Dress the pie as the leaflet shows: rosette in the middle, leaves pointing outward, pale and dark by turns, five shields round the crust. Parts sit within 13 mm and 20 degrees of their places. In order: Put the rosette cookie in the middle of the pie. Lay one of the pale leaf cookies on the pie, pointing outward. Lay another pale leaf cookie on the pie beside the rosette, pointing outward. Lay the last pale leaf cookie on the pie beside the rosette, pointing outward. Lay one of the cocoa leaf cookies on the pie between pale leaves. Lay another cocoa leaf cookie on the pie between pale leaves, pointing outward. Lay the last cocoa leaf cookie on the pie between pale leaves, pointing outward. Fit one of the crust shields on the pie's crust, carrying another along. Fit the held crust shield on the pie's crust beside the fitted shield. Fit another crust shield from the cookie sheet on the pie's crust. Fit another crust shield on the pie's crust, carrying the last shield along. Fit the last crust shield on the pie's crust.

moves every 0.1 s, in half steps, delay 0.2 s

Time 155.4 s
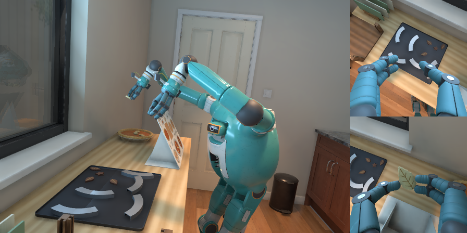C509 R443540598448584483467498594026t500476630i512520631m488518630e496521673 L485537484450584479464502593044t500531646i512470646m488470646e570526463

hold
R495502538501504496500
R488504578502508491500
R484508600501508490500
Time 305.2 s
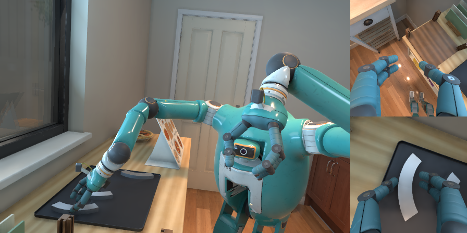C509 R429615445441581499476483596044t500469645i512530646m488530647e477538512 L540539366465584459426502567043t500531645i512470646m488470647e626527382

R499512498
R500510500
hold
hold
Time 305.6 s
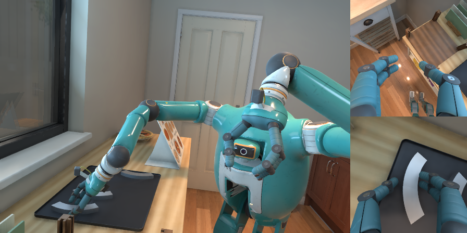C509 R429618442441581499476483596044t500469645i512530646m488530647e478540510 L540539366465584459426502567043t500531645i512470646m488470647e626527382

hold
Rt500508500i500492500m500491500
Rt500501500i500499500m500498500
Rt500505499i500496499m500495499
Rt500507499i500495499m500494499
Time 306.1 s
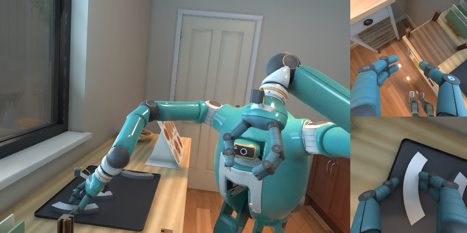C509 R429618442441581499476484596037t500473645i512527646m488527647e479540510 L540539366465584459426502567043t500531645i512470646m488470647e626527382

Rt500507499m500494499
hold
Rt500503500
Ri500496500
R500494500
R500482500t500504499m500496499
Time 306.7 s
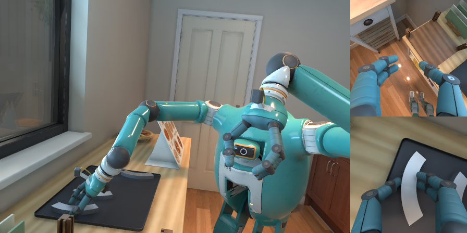C509 R429618443441581499476483596030t500477645i512524646m488523646e479541510 L540539366465584459426502567043t500531645i512470646m488470647e626527382

R500464500i500496499
R502450499t500505499m500495499
R502432499e499456509
R503414501i500496499e501446513
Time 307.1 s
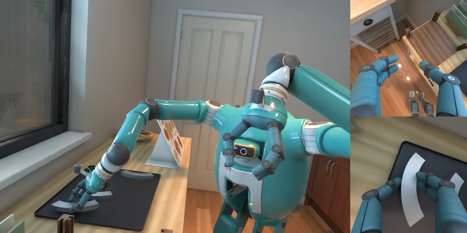C509 R429614443441581499476483596029t500477645i512523647m488523646e478538511 L540539366465584459426502567043t500531645i512470646m488470647e626527382

R503402503499500498500i500496499e501444517
R506398504t500505499m500494499
R508396503501500497500
R512394502t500506498m500493498
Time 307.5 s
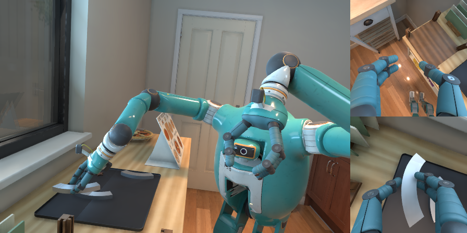C509 R430596443441581499476484596027t500477645i512520646m488523647e478527514 L540539366465584458426502567043t500531645i512470646m488470647e626527382

R513394505
R518396507i500498500m500492498
R524398510501502497500
R530400509
